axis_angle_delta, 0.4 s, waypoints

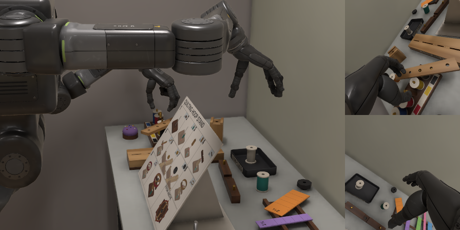R 570 2 267, 0 0 -100, 100 0 0, 96, tips 15 -12 123, 21 106 124, 4 106 125, -13 107 122, -28 104 102. L 390 366 121, 0 0 -100, -88 48 0, 45, tips 15 -17 124, 24 -77 125, 6 -77 125, -10 -40 64, -22 -40 58. Base. Camera 119 -1138 638, 19 92 -34, 98 -20 0

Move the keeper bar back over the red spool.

right position: 0.0 0.0 0.0; rotation: 0.74 -0.67 0.08 0.1
left position: 0.0 -4.7 -1.0; rotation: -0.02 0.01 -1.00 16.0; gripper: 4.5; thumb: 0.0 0.0 0.0; index: 0.0 0.0 0.0; middle: 0.0 0.0 0.0; ring: 0.0 0.0 0.1; little: 0.1 0.1 0.1
base: 0.0 0.0 0.0
